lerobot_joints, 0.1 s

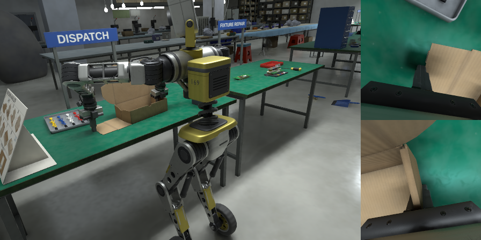R joints 86 31 -111 100 68 -63 74, 469 -115 18, 25 1 -97, 4 -100 0, 9. L joints 95 56 -124 91 91 -62 37, 451 343 12, 1 4 -100, 4 -100 -4, 0. Torso joints 382. Base. Camera -732 778 552, 68 -61 -40, -68 -73 -4
{"right_j1.pos": 86.3, "right_j2.pos": 31.2, "right_j3.pos": -111.5, "right_j4.pos": 99.8, "right_j5.pos": 67.7, "right_j6.pos": -63.2, "right_j7.pos": 74.4, "right_grip.pos": 8, "left_j1.pos": 95.1, "left_j2.pos": 55.6, "left_j3.pos": -123.8, "left_j4.pos": 91.2, "left_j5.pos": 90.6, "left_j6.pos": -61.5, "left_j7.pos": 37.3, "left_grip.pos": 0, "t1.pos": 382.2, "forward.pos": 0.0, "left.pos": 0.0, "turn_left.pos": 0.0}

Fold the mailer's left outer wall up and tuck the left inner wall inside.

{"right_j1.pos": 85.0, "right_j2.pos": 31.0, "right_j3.pos": -112.0, "right_j4.pos": 99.0, "right_j5.pos": 65.9, "right_j6.pos": -61.5, "right_j7.pos": 75.0, "right_grip.pos": 0, "left_j1.pos": 95.9, "left_j2.pos": 56.3, "left_j3.pos": -122.3, "left_j4.pos": 91.6, "left_j5.pos": 93.2, "left_j6.pos": -62.4, "left_j7.pos": 35.3, "left_grip.pos": 0, "t1.pos": 381.0, "forward.pos": 0.0, "left.pos": -0.1, "turn_left.pos": 0.0}
